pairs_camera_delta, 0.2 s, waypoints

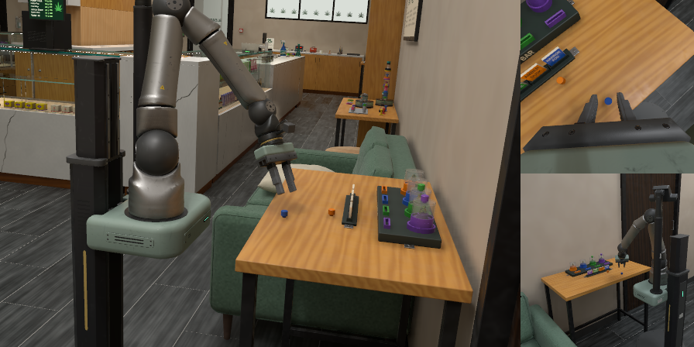R 70 41 1498, 29 95 -14, -73 12 -67, 35. Base. Camera 488, 6 -97 -25

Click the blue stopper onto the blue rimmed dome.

position x=-1 y=+21 z=+5 rotation rx=-0.1 ry=+0.0 rz=+0.1 | base forward=+0 left=+0 turn_left=+0.0
